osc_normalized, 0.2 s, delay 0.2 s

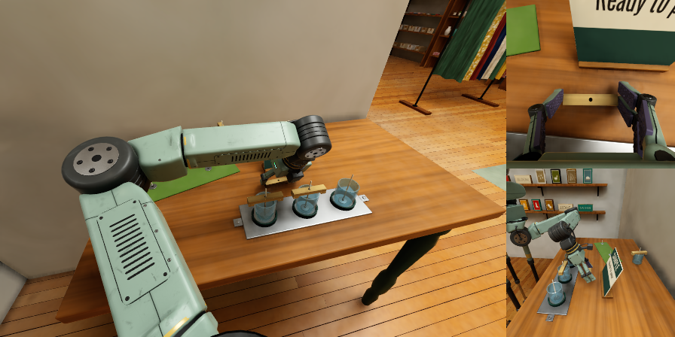R 700 -171 863, 50 7 -87, 14 -99 0, 87. Base. Camera 241 -14 1289, 77 -13 -63, -17 -99 0

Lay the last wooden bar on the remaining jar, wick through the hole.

[-0.115, -0.173, 0.153, -0.002, 0.001, -0.017, -0.36, 0.000, 0.000, 0.000]
